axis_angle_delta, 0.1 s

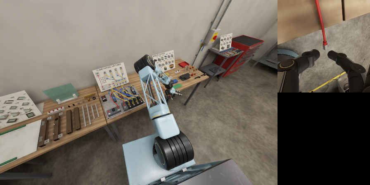R 612 -439 886, -8 -35 -93, -12 -93 36, 18, tips 0 -22 176, 30 122 159, 0 20 178, -30 124 158. Base. Head -17 49. Camera 15 180 1835, 63 -20 -75, -30 -96 0

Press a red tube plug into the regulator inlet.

position: 0.0 0.0 -0.3; rotation: -0.35 0.88 0.33 0.3; gripper: 2.3; thumb: 0.0 -0.3 0.0; index: 0.0 0.3 -0.3; middle: 0.0 0.3 0.0; ring: 0.0 0.2 -0.1
base: 0.0 0.0 0.0
head: 0.1 0.0
